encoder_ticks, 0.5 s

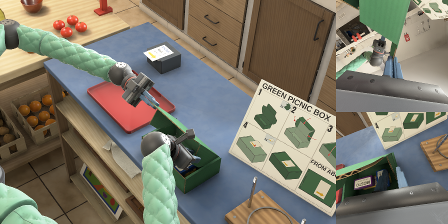R joints 77 86 -80 133 -136 65 72, 672 -475 152, 72 -14 -68, -23 -97 -4, 24. L joints 82 23 -90 99 -2 23 46, 702 -271 234, -17 -99 0, 77 -13 62, 2. Torso joints 643. Base. Camera -130 -1064 1260, 55 49 -68, 67 -74 2
2919,3027,1133,3558,495,2788,2863,24,2982,2304,1022,3177,2020,2312,2566,2,643,0,0,2048

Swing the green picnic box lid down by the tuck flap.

2968,3093,1206,3612,737,2817,2592,24,2979,2304,1023,3178,2008,2310,2550,0,643,0,0,2048
